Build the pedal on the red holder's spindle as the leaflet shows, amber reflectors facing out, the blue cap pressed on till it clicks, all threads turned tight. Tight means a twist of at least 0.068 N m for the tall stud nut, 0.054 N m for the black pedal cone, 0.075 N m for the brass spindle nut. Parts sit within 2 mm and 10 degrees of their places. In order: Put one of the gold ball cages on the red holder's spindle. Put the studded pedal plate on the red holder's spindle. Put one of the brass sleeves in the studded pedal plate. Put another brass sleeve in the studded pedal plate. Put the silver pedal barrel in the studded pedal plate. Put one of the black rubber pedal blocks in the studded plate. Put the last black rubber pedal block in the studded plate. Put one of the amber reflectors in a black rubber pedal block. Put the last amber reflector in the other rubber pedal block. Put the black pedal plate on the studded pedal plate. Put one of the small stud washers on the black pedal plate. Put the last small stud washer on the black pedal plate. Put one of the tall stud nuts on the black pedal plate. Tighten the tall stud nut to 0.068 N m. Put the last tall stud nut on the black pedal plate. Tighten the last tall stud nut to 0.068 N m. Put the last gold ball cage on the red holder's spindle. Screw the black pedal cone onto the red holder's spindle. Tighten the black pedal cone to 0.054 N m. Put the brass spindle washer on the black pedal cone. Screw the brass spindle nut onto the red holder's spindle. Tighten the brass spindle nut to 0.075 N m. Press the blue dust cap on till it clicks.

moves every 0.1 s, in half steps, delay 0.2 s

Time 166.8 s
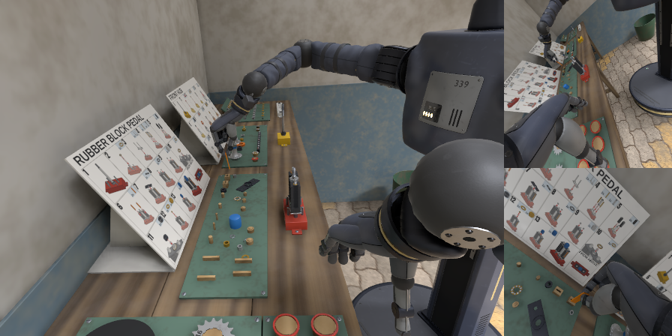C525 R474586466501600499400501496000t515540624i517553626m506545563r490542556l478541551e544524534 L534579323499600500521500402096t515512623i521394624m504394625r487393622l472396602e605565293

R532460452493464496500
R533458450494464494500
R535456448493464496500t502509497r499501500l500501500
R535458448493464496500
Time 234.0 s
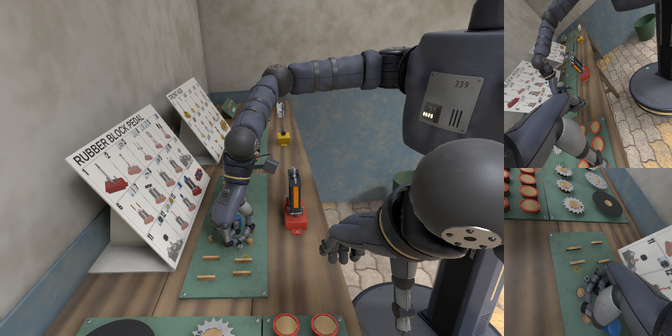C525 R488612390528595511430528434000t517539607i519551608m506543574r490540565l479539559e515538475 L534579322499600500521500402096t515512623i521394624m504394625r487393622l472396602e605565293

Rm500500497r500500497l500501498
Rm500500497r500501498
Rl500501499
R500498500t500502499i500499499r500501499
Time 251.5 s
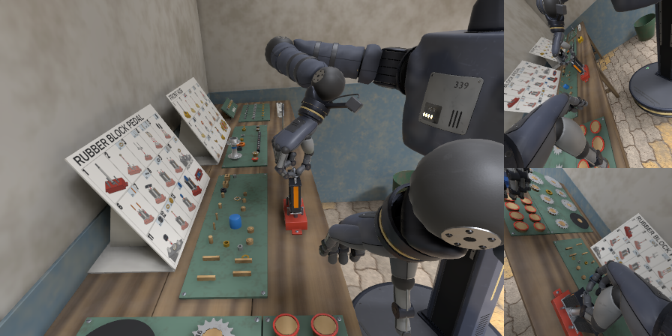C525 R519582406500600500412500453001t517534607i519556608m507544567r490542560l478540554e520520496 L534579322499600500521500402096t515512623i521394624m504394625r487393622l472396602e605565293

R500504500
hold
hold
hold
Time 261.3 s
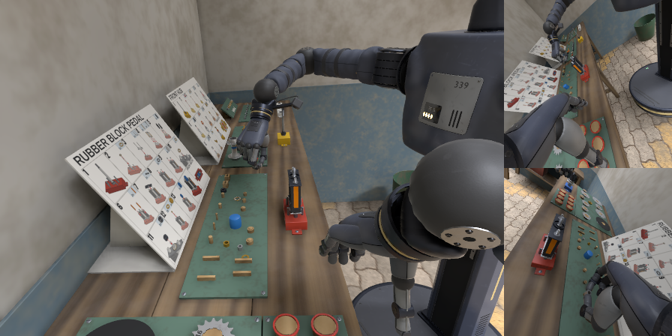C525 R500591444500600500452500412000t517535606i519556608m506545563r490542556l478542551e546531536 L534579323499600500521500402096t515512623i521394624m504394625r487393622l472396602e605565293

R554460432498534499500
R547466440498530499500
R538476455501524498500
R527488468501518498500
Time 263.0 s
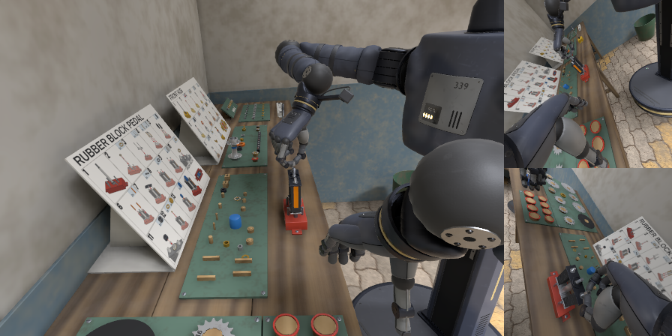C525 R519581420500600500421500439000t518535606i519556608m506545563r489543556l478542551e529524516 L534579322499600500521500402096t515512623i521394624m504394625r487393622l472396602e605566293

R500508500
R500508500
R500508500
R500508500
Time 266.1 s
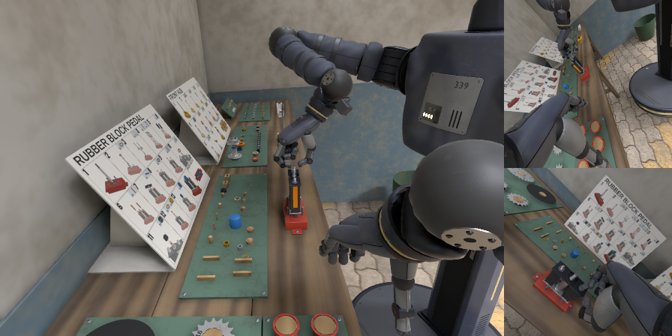C525 R519584424500600500401500490006t518532607i518562608m506543574r490540565l478540558e523514502 L534579323499600500521500402096t515512623i521394624m504394625r487393622l472396602e605565293

R503498464l500499501e488488462
R504498460
R520500468497500501500
R537500478 L500504493
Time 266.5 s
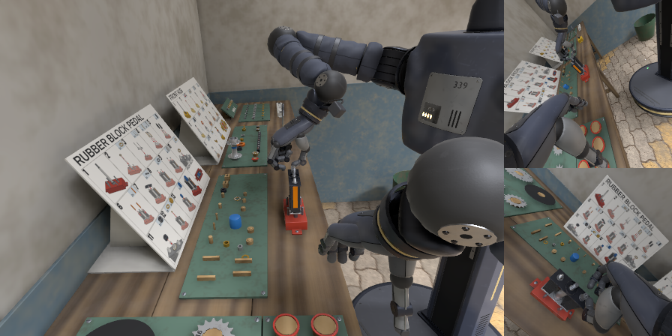C525 R517584421500600501400500490006t510532606i518562608m506543574r490540566l479540559e522513498 L534579323499600500520500402096t515512623i521394624m504394625r487393622l472396602e605565293

R522500502t510501499 L501504491
R502500527t502500499
R497500543 L500496507
R500500538t498500500
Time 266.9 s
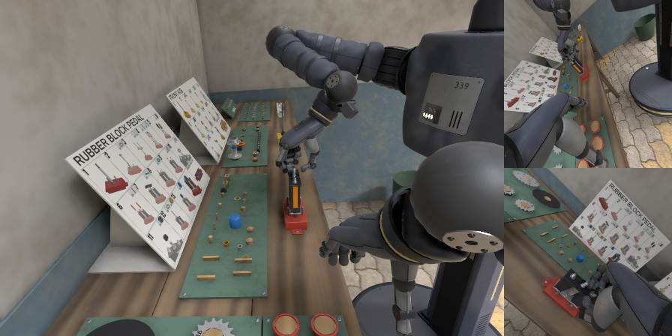C525 R522584417500600500401500490006t518532607i518562608m506543574r490540566l478539559e521513494 L534580321499600500521500402096t515512623i521394624m504394625r487393622l472396602e605565293

R482500517 L499500502
R464500497e506494513
R476500482e498492485
R500500474 L500500500
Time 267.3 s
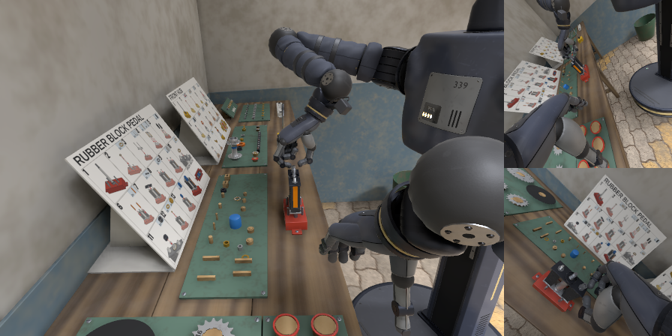C525 R520584424500600500401500490006t518532606i518562608m506543574r490540566l478539559e523514502 L534579323499600500521500402096t515512623i521394624m504394625r487393622l472396602e605565293

R504498467
R504500460
R518500467
R534500483t508501499 L498504492
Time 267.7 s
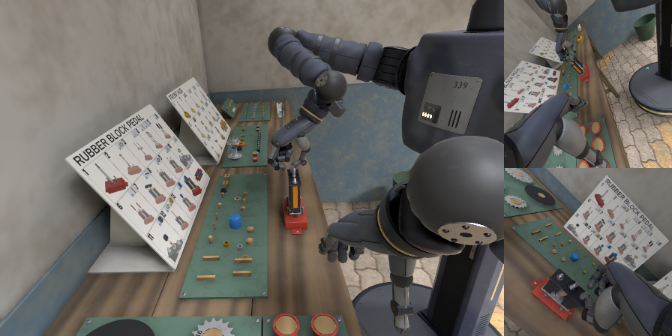C525 R518584421500600500400500490006t510532607i518562608m506543574r490540566l478539559e522513496 L534579324499600499520500402096t515512623i521394624m504394625r487393622l472396602e605565293

R523500512
R502500534t500501500
R498500541t499500500
R500502533
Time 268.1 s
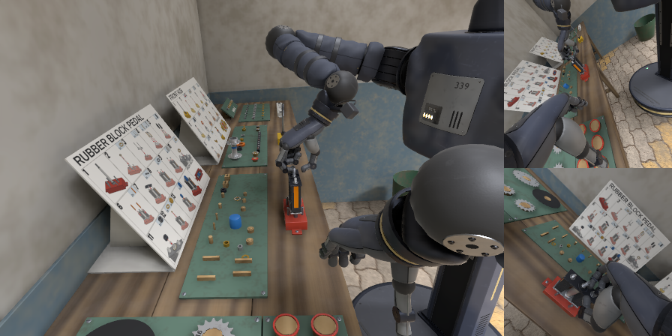C525 R522584418500600500401500490006t519532606i518562608m506543574r490540566l478539559e521514496 L534579322499600500521500402096t515512623i521394624m504394625r487393622l472396602e605565293

R482500514e510498525
R463498498e507496511
R476500485
R499500476
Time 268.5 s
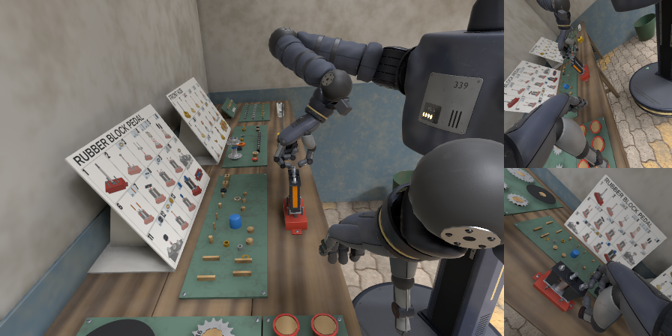C525 R520584424500600500401500490006t518532606i518562608m506543574r490540566l478539559e523514502 L534579322499600500521500402096t515512623i521394624m504394625r487393622l472396602e605565293

R502500466
R501500461
R517500473t503502499
R534500495
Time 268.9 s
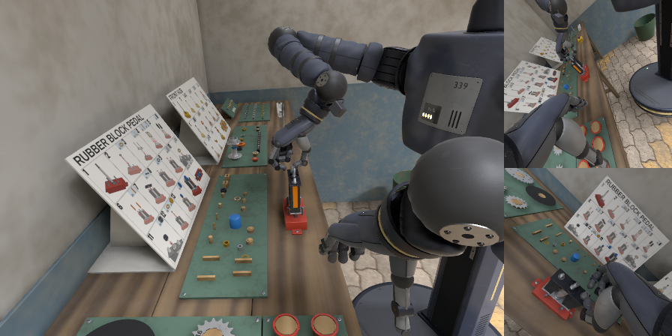C525 R518584419500600500401500490007t516531607i518562608m506543574r490540566l478539559e521514495 L534579323499600500520500402096t515512623i521394624m504394625r487393622l472396602e605566293

R523500519t500501500
R503500533
R497500536e513494539
R499500532e514494535
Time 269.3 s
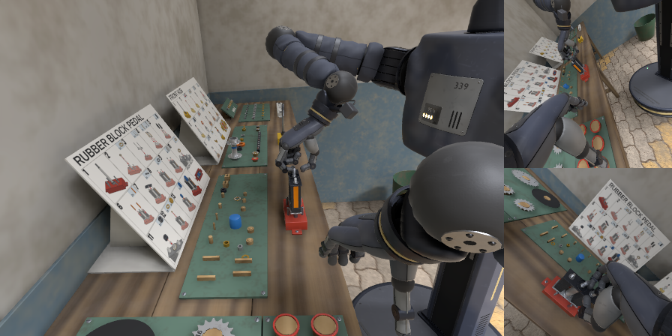C525 R522584418500600500401500490005t518533606i518562608m506543574r490540566l478539559e521514494 L534579322499600500521500402096t515512623i521394624m504394625r487393622l472396602e605566293

R482500517
R464500501
R477500483
R498500473
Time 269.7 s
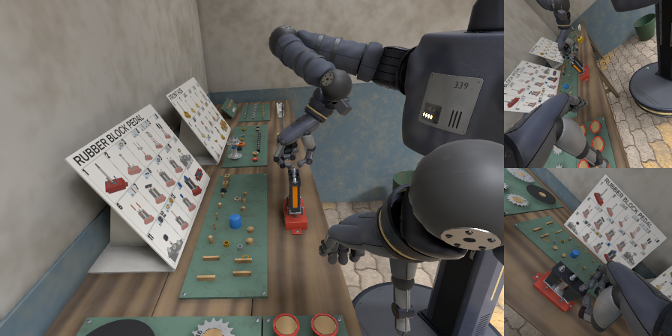C525 R519584424500600500401500490005t518533606i518562608m506543574r490540566l478539559e524514502 L534579322499600500521500402096t515512623i521394624m504394625r487393622l472396602e605566293

R503500464
R504500460t504500500
R520500468t507500500
R534500479t512501500 L500504493
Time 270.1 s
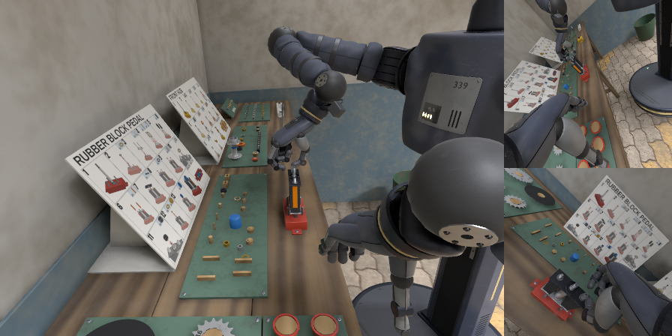C525 R518584420500600500400500490006t509532606i518562608m506543574r490540566l478539559e522514497 L534579323499600499520500402096t515512623i521394624m504394625r487393622l472396602e605565293

R524502508e502492501
R503500533t501500500 L501498503
R497498543t499500500
R499500535t498500500
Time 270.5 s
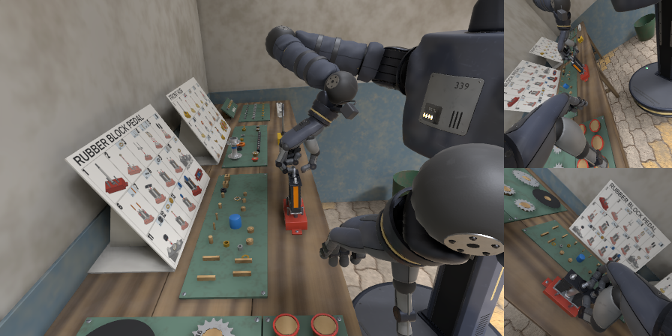C525 R522585417500600500401500490005t519532606i518562608m506543574r490540566l478539559e521513494 L534580321499600500521500402096t515512623i521394624m504394625r487393622l472396602e605566293

R482502517
R463500498
R475500484
R500500474
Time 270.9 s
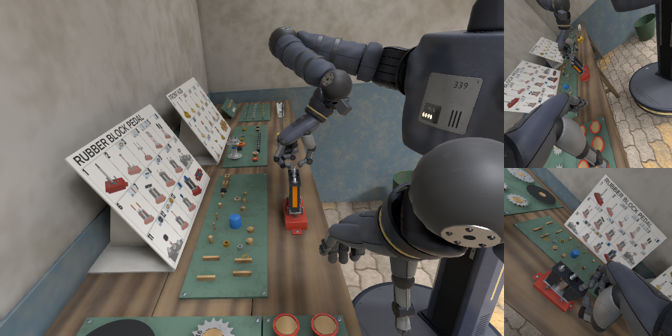C525 R519585424500600500401500490005t518532606i518562608m506543574r490540566l478539559e524514502 L534579322499600500521500402096t515512623i521394624m504394625r487393622l472396602e605566293

R505500465
R504500460t504500500e488490455
R517500468
R532500487t506501499
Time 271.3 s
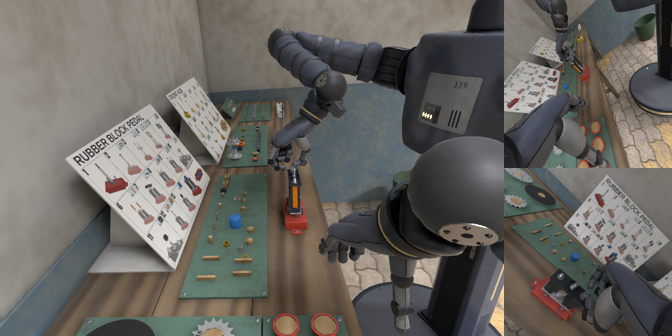C525 R518585420501600500401501490006t511531607i518562608m506543574r490540566l478539559e521514496 L534579323499600499520500402096t515512623i521394624m504394625r487393622l472396602e605565293

R524500515t502501500
R501498532t500501500
R487498525t499500500
R486500508
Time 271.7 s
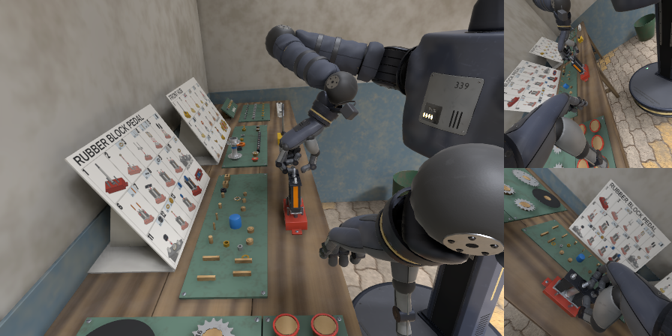C525 R522585418500600500401500490006t519532606i518562608m506543574r490540566l478539559e521513494 L534580322499600500521500402096t515512623i521394624m504394625r487393622l472396602e605565293

R489500498
hold
hold
hold
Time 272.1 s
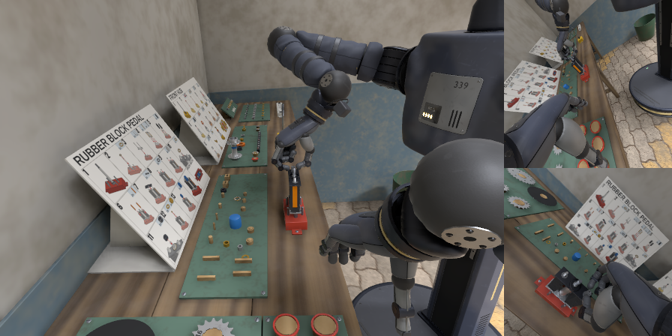C525 R519584421500600500401500490006t518532606i518562608m506543574r490540566l478539559e522514498 L534579322499600500521500402096t515512623i521394624m504394625r487393622l472396602e605565293

hold
R507500500
R513500501 L500500500
R515500514
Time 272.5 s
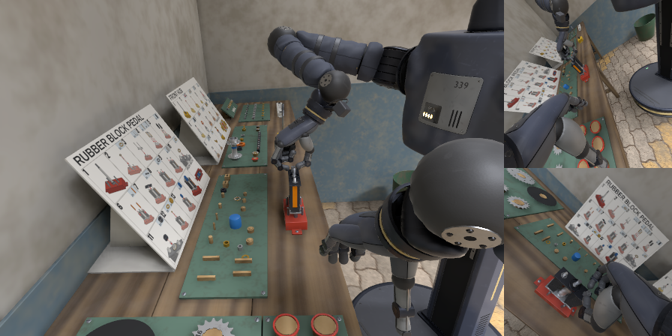C525 R520584421500600500401500490006t518532606i518562608m506543574r490540566l478539559e522514498 L534579323499600500521500402096t515512623i521394624m504394625r487393622l472396602e605565293

R506500525
R482500517
R464500501e506498513
R476500485
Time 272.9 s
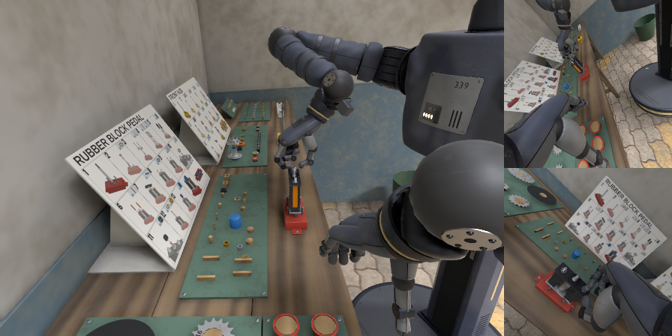C525 R522584423500600500400500490006t518532606i518562608m506543574r490540566l478539559e523514501 L534579322499600500521500402096t515512623i521394624m504394625r487393622l472396602e605565293

R498500473
R503500464
R504500460
R520500468
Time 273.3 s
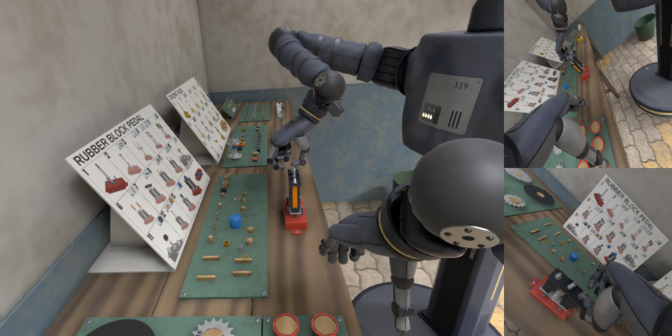C525 R517585422500600500400500490005t514532606i518562608m506543574r490540566l478539559e523514500 L534579323499600500521500402096t515512623i521394624m504394625r487393622l472396602e605566293

R537500478t512500500
R522502502t507501499 L501504491
R501500529t501501500e510496525
R497498543t499500500 L499496509
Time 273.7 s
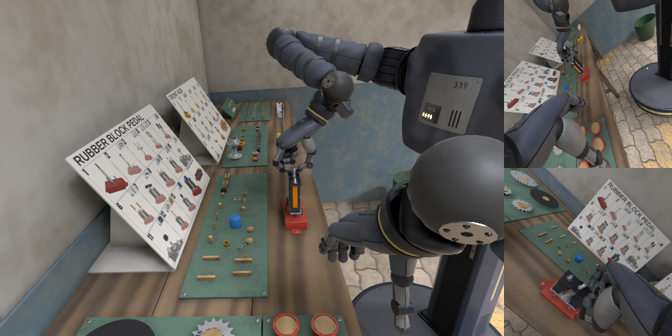C525 R522585417500600500401500489006t518532606i518562608m506543574r490540566l478539559e521514494 L534579322499600500521500402096t515512623i521394624m504394625r487393622l472396602e605566293

R500500538
R482500522t499500500
R464500501
R476500482
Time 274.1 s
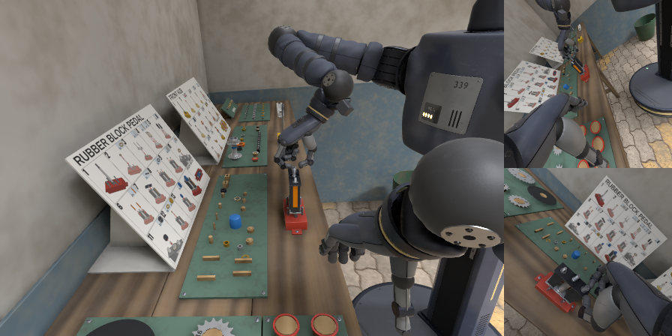C525 R522585424500600500401500490006t518532606i518562608m506543574r490540566l478539559e523513500 L534579323499600500521500402096t515512623i521394624m504394625r487393622l472396602e605565293

R499500471
R505500465
R504500460
R521500466e490490463
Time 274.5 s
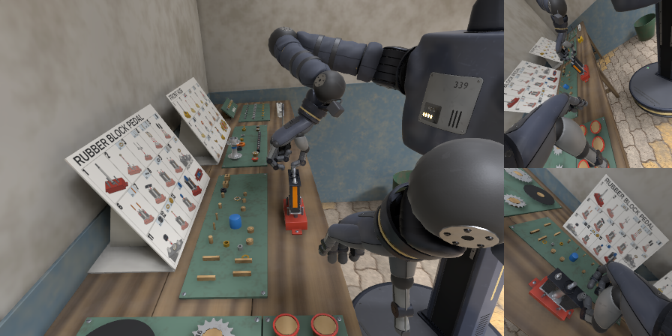C525 R517585422500600500400500490005t514532606i518562608m506543574r490540566l478539559e523514500 L534579323499600500521500402096t515512623i521394624m504394625r487393622l472396602e605565293

R538500477t513499501 L501504491
R524498499t512501500
R503500525t502500500
R497500543t498500500
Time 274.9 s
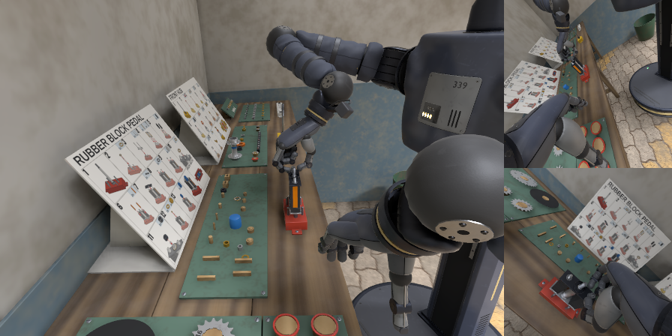C525 R521585417500600499401500490006t517532607i518562608m506543574r490540566l478539559e521513493 L534579323499600500520500402096t515512623i521394624m504394625r487393622l472396602e605566293

R499500539t497500500
R481500519 L499500502
R463500498
R476500482e497496486
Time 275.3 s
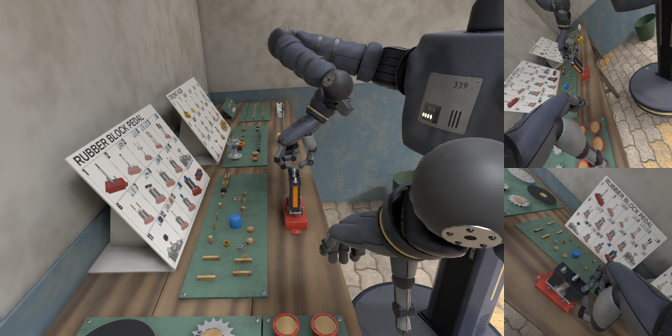C525 R522585424500600500401500490006t518532607i518562608m506543574r490540566l478539559e523514500 L534579323499600500521500402096t515512623i521394624m504394625r487393622l472396602e605566293

R500500474e491490466
R505500465
R504500460t504500500
R517500468
